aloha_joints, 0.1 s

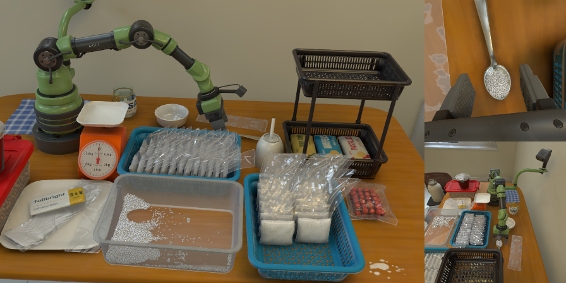R joints -7 72 60 -23 31 -167, 481 42 49, 37 -7 -93, -3 -100 7, 63. Camera 463 -1149 762, 0 84 -55, 100 3 3
[-0.131, 1.260, 1.054, -0.404, 0.546, -2.922, 0.67]

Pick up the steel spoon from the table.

[-0.132, 1.307, 1.018, -0.407, 0.534, -2.911, 0.64]
